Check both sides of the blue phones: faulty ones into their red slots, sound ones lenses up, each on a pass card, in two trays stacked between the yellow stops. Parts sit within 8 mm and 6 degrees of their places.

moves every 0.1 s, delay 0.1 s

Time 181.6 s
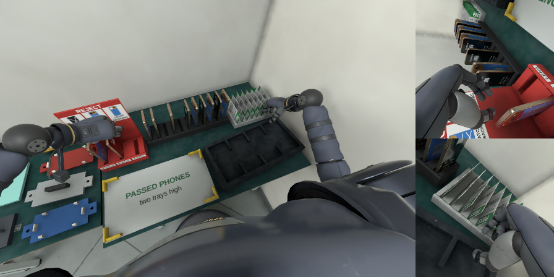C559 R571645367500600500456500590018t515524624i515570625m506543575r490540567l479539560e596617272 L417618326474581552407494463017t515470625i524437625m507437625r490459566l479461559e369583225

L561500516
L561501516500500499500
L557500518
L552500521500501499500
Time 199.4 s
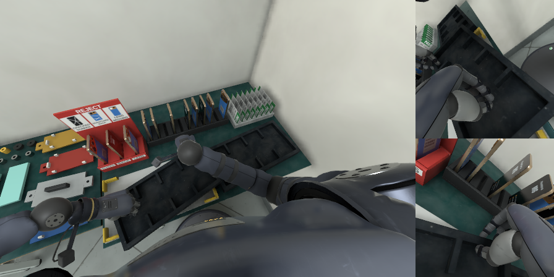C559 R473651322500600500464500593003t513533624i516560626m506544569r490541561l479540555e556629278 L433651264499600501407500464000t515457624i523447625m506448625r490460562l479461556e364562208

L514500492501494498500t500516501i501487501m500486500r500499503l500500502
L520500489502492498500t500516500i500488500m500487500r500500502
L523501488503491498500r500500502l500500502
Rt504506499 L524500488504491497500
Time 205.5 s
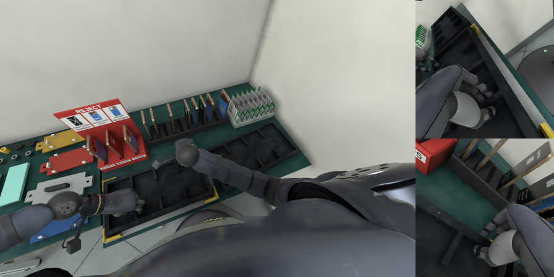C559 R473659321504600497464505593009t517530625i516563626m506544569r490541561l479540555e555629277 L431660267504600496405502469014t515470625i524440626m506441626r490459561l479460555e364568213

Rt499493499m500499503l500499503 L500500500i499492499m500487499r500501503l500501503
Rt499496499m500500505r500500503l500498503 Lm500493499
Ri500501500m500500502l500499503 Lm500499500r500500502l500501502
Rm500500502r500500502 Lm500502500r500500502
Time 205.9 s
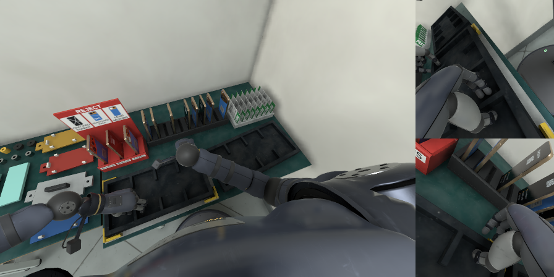C559 R473659321504600497464505593018t515524624i515571625m506543573r490541564l478539558e555629277 L431660267504600496405502469030t515477625i523432625m506430625r490460564l478461558e364568214

R500496500m500500502r500500502 L500497500
R500492500500499500500 L500492500t499500500
R502485501499498500500m500501501 L498484500t500498500
R507480504498497499500t500503500i500496500 L493476501501500499500t500497500l501500501
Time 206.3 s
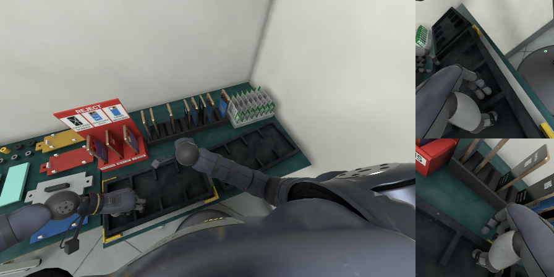C559 R473656322504600496463505593018t515524624i515570625m506543574r490541565l478539559e555629278 L431657267504600496405502469030t515477625i523432625m506432625r490460566l478461559e364566212

R518477512496491499500t500509500i500495500e514492520 L482469504502502498500
R530479520493485498500e527487528 L471465506503503497500
R541484528490479497500t500503500i500495500 L461465509503504496500
R549488533489475498500t500503500i500495500 L455467510504505495500
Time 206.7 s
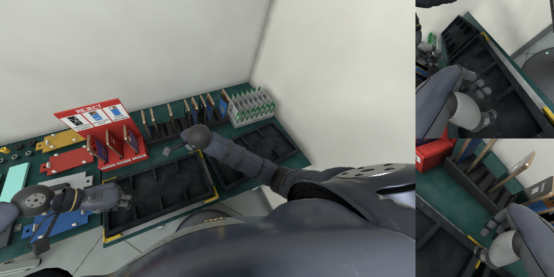C559 R482648327508599490449513585009t515531624i515566625m506544574r490541565l478539559e561626285 L422644269507600500404507472027t515474625i523432625m506432625r490460566l479461560e364559206

R551489534490473500500t500499500i500499500 L450467511504505495500
R551489533492473502500t500504499i500496499m500500498r500500499l501500499 L447466511504505495500
R552488533495473504500t500499500i500498500m499500500r500500501l501500500 L446465510503504496500
R555488533497472506500t500503499i501495499m500500499r500500499l500500499 L448466510502503497500
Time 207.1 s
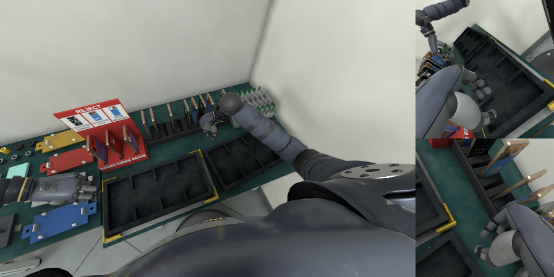C559 R507643344514597482418521553004t516533624i516561625m506544573r490541565l479539559e584612297 L398628273515599506403516480027t515474625i523432625m506432625r490460566l479461560e365552198

R556489533501472507500m500500497r500500498l500501498 L455471510501501499500
R555489533505472508500t500499500i500499500m500500501r500500501l500500501e528479502 L464477508
R550490530508473509500t500501500i500499500m500500499r499500500l501500500 L475484506
R544492529510475509500m500500499r499500498l500500499 L485491503
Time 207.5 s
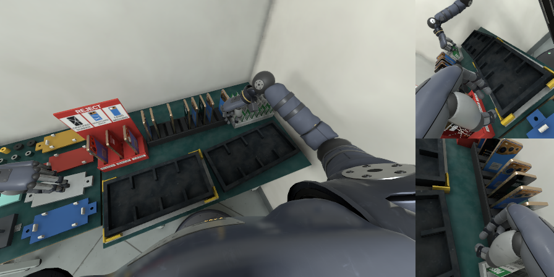C559 R530638358508599492402509517003t515533623i516559625m506544573r490541565l479539559e596602299 L382617277516598507403517481027t515474625i523432625m506432625r490460566l479461560e364551199

R533496531513475508500t499500501i499502501m500500501r500500501l500500501 L494496501
R520500535515474508500t500501500i500499500r500500501l500500501
R503504539515476507500t499499501i499503501r500500502
R491508540514479505500m500500501l500500501
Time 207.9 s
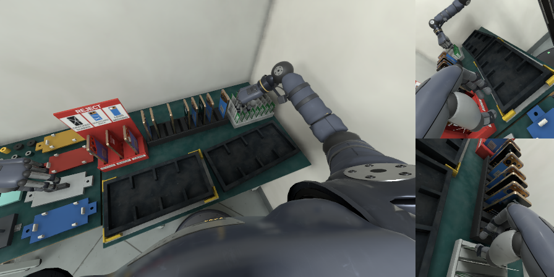C559 R539637374494599513402497482002t515534624i516558625m506543574r490541565l479539559e594599304 L381616277516599507403517481027t515474625i523432625m506432625r490460566l479461560e364552200

R486509537511484503500 L499501500
R487508532507490502500i500501500
R490505523504495501500
R494503514502498500500
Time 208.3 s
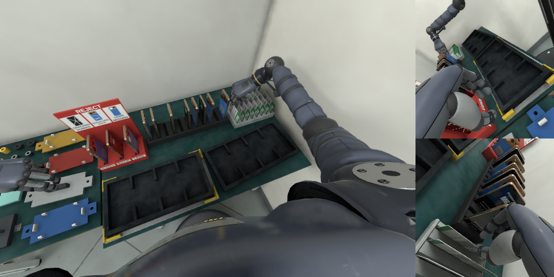C559 R533641388488597522406496465004t515533625i516561626m506544574r490541566l478539560e582596314 L381616277516599506403517481027t515474625i523432625m506432625r490460566l479461560e364552200

hold
hold
L500500500
hold
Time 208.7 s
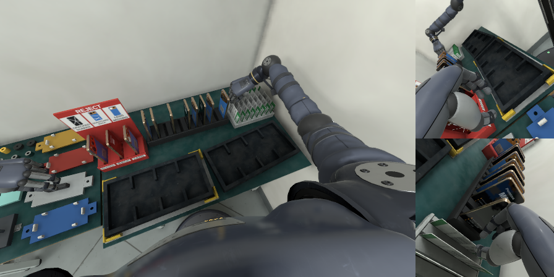C559 R532641389488597523407497464004t515533625i516561626m506544574r490541566l478539560e580596316 L381616277516599506403517481027t515474625i523432625m506432625r490460566l479461560e364552200

R500500501
R500504502
R499508503
R499514503
R499517503t500505500i500495500
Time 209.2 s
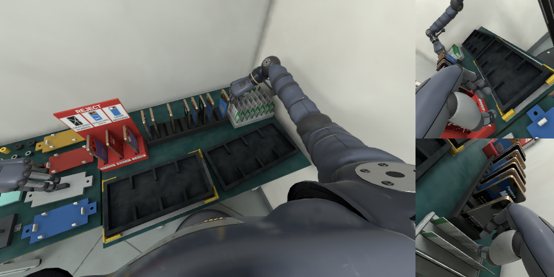C559 R532643390488597523407497465004t515533625i516561626m506544574r490541566l478539560e578596316 L381616277516599506403517481027t515474625i523432625m506432625r490460566l479461560e364552200

R499516502t500506500
R500510501i501494500
R500505499t501505500i501494500
Rt501505500i501494500
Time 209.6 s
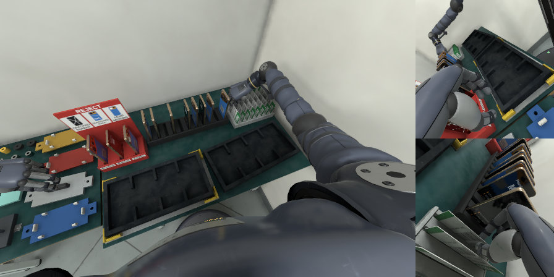C559 R532649391488597523407497465000t515538625i516555626m506544574r490541566l478539560e576597316 L381616277516599506403517481027t515474625i523432625m506432625r490460566l479461560e364552200

Rt500503499
Rt500507497i501492497m500500498r500500499l501500499
Rt501512495i502489495m500500497r500500497l501500497
Rt502513495m500500497
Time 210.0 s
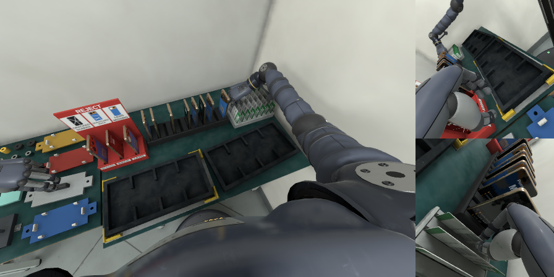C559 R532649391488597523407497465000t515539625i517551625m506544573r490541565l479539559e576597316 L381616277516599506403517481027t515474625i523432625m506432625r490460566l479461560e364552200

Rt501514495i501492497m500500497r500500497
R500497500t501513496i501493497m500500497r500500497l501501497
R500492500i501493497m500500497
R499482499
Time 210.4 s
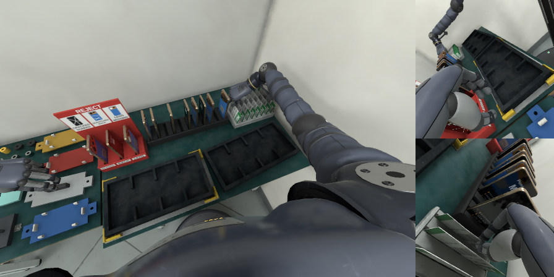C559 R532649391488597523407497465000t515539625i517550625m506544569r490540561l479540555e577597316 L381616277516599506403517481027t515474625i523432625m506432625r490460566l479461560e364552200

R499475495m500500497r500501497l500500498
R503474485
R507477473
R513484459m500500497r500501498l500501498
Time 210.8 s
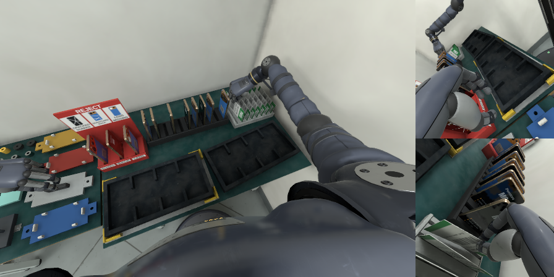C559 R533639386488597523407497465000t514539625i517550625m506544566r490541559l479540553e585597312 L381616277516599506403517481027t515474625i523432625m506432625r490460566l479461560e364552200

R516490448
R514495441500500501500
R507497441t502513495m500501499r499501499l500501499
R492499444500500500500
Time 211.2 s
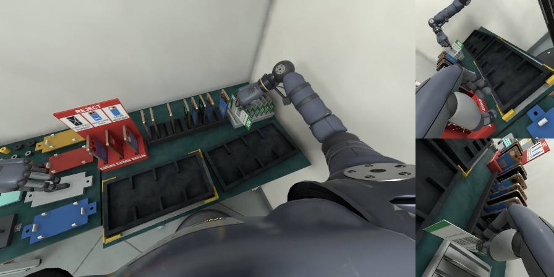C559 R538635364488596524406497465000t514539625i517550625m506544564r490542557l479541551e602600294 L380616277516599506403517481027t515474625i523432625m506432625r490460566l479461560e364552200

R477500448500500499500
R464501451500500498500
R456501453500499497500
R453501453501499496500
